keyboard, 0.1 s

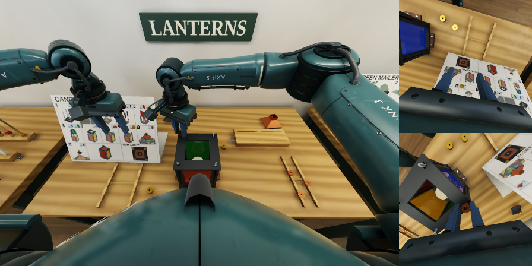R -69 357 322, -1 100 0, -86 0 51, 22. L -271 315 293, -2 100 -2, -100 -2 1, 52. Base. Head 0 49. Camera 565, 0 75 66, 100 0 0

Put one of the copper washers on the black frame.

R> f3 x21
